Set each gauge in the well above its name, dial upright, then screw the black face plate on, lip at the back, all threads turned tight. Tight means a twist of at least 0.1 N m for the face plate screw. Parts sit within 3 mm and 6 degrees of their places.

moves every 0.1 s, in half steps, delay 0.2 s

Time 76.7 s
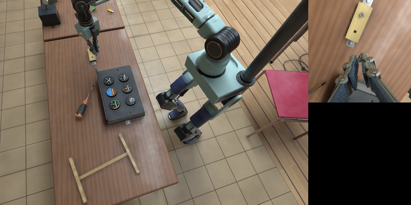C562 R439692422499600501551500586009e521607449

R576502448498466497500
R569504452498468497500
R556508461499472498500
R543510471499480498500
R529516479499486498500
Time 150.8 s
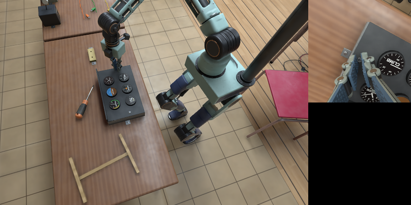C562 R467701403500600500587500450014e531599454

hold
hold
R500500500500454500500
R500500500500408500500e499526517
R500500500500392500500
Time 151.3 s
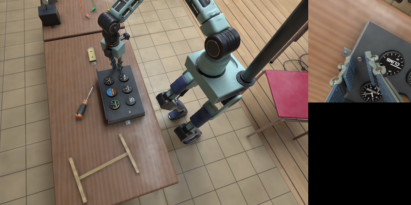C562 R467701403500600500587501451024e531599454

R500500500500390500500e499532517
R502500499500390500500
R500500500500390500500e500530514
R500500500500390500500
R500500500500390500500e497528511
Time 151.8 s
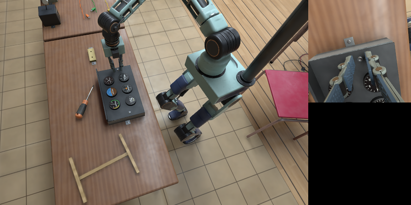C562 R467701402499600500590501543024e531606458

R500500500500390500500
R500500500500390500500e498526508
R500500500500390500500
R500500500501390502500e497526507
R500500500501390502500
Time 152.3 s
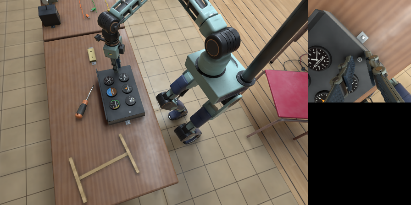C562 R467701402500600499509501600024e531613461

R500500500500392500500e500522507
R500500500500392500500
R500500500500392500500e498520504
R500500500500390500500
R500502500502390499500e498520504
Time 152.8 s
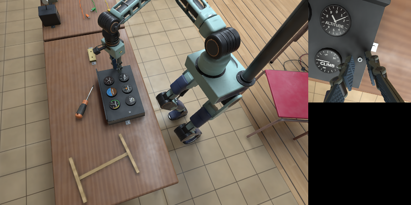C562 R467701403499600500419500558024e531619463

R500500500500392500500
R500500500500392500500e499516503
R501500502500390500500
R502500499500390500500e499516503
R500500500500392500500
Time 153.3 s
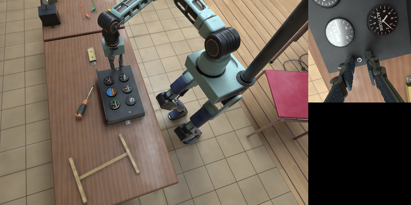C562 R467701403500600500409500460024e530624464

R500500500500390500500e498512501
R500500500500392500500
R500502500500390500500e498514501
R500502500501392502500
R500502500501400502500e497514499
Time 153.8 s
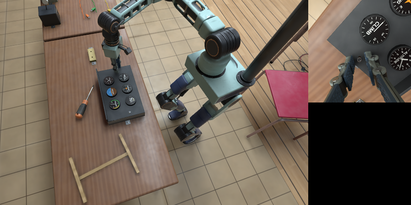C562 R467701403500600499489499401024e530627465

R500500500500436500500
R499502498500478500500
R500500500
R500500500
R500500500500500500476
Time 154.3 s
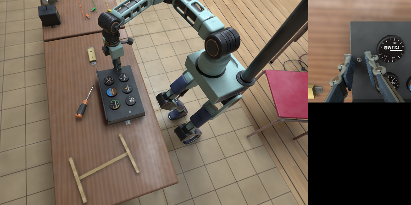C562 R467701403500600499555500416024e530630465

hold
R500500500
hold
hold
hold
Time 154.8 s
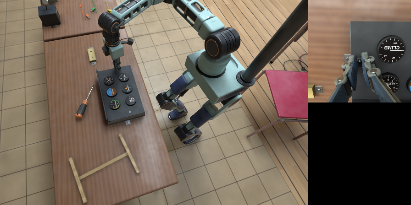C562 R467701403499600500555500417010e530630465

hold
hold
R500500500500546500500
R500500500500594500500e499492498
R500500500500608500500
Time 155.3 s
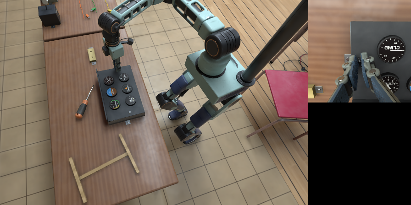C562 R467701403499600500555500417009e530630465

R500500500499610498500e498490497
R500500500500608500500
R500500500500608500500e503490501
R500500500500608500500
R500500500500610500500e502488499
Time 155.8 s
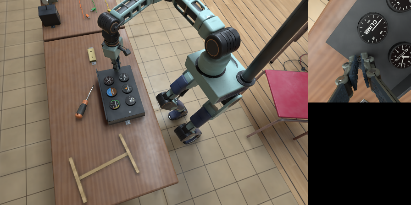C562 R467701403500600500462500407009e530627464

R500500500500610500500
R500500500500610500500e502488499
R500500500500610500500
R500500500500608500500e501486497
R500500500500610500500
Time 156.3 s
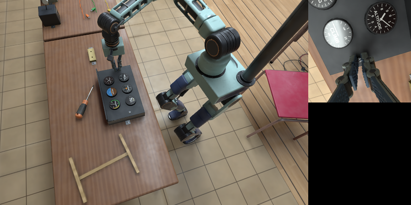C562 R467701403500600500401500485009e530623464

R500500500500608500500e503482498
R500500500500608500500e503484498
R500500500500608500500
R500500500501608502500e501480494
R500500500500610500500
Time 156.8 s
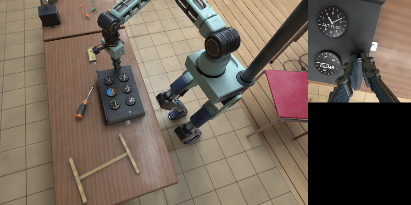C562 R467701403500600500437500578009e530619463

R500500500500610500500e500480493
R500498500500610500500
R500500500500610500500e499480491
R500500500500608500500
R500500500500608500500e500474488
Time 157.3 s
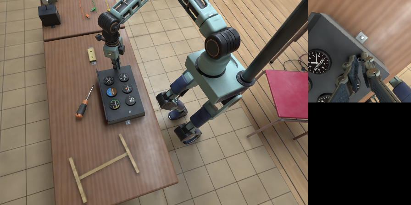C562 R467701403500600499535501594009e531612461

R500500500500608500500
R500498500500610500500e499476487
R500498500500612500500
R500498500500610500500e498472482
R500498500500602500500
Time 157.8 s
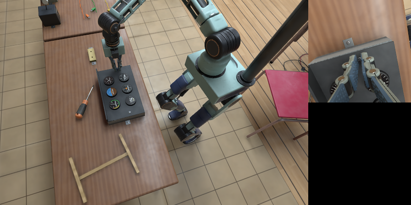C562 R467701403500600500598501518009e531606458

R500498500500564500500
hold
hold
hold
hold
